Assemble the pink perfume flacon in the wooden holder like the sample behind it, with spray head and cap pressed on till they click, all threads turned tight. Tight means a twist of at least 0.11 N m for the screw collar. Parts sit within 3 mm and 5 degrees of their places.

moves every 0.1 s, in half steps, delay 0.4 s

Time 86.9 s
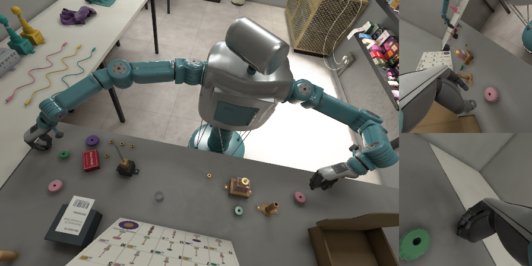C555 R354697355494600498407494463005t516535624i524556625m506555626e433640414 L634669315502595469600498502017t515476624i515431625m507457574e695647381

R523416524498492506500
R538406528497490507500
R556402527497488507500t501516494i498492497m499491496
R574406521497486507500t501518493i497491496m499490495
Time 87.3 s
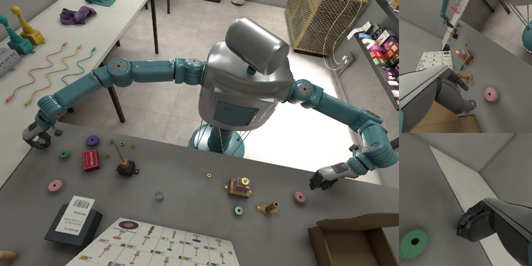C555 R355691357494600498408493462005t516535625i525555626m506555626e432638419 L634669315502595469600498502017t515476624i515431625m507457574e695647381

R586414517497486507500t501519493
R594424512497486507500i497491496m500489494e506532543 Le500498500
R601432506497484507500e505526530
R608440500498482506500e506516524 Le497506497
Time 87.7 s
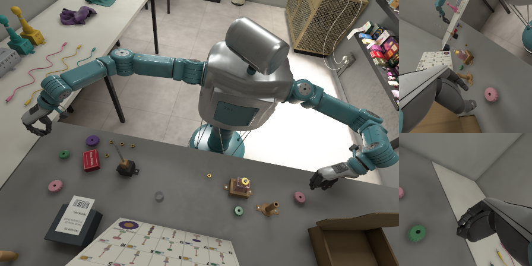C555 R368668362487599494413486453004t516536624i524555625m505555626e432640437 L634669315502595469600498502017t515476624i515431625m507457574e695647381

R612446500500482506500
R614452496500482504500
R615458492499482504500
R618462491499480502500
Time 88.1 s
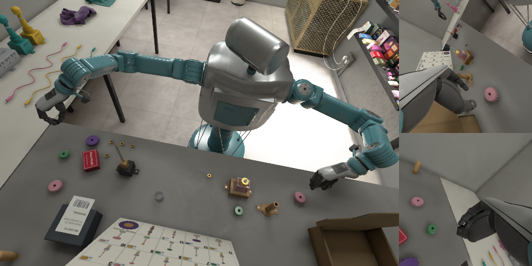C555 R386655364482598489419479446004t517536624i524556625m506555625e433646445 L634669315502595469600498502017t515476624i515431625m507457574e695647381

R620466490499480502500t499518493m499490495
R620470486499478502500
R621474484498478499500
R621476482499478497500
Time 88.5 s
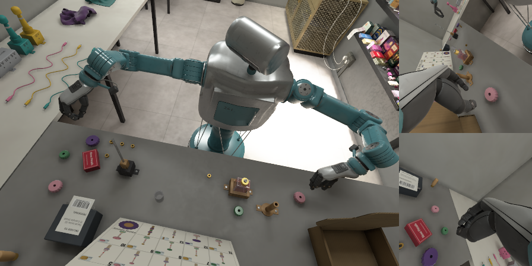C555 R413644363479597485428475435004t517536624i524556625m506555625e433645446 L634669315502595469600498502017t515476624i515431625m507457574e695647381

R623480483501478496500
R622484480501478496500
R622486480500476496500t498517493
R620488479500476494500
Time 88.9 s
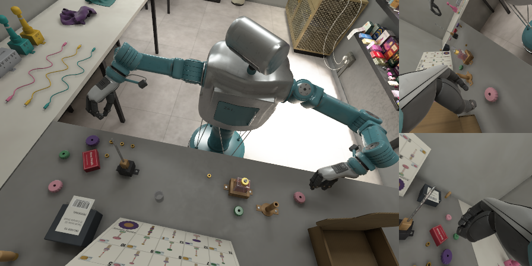C555 R438638360481596480439472426003t517537624i524556625m505554625e432640442 L634669315502595469600498502017t515476624i515431625m507457574e695647381

R620490479503478493500
R621492477503478493500e514436432
R620494475503478493500e520434433
R618498474503478493500t497517494i498489496e528436429
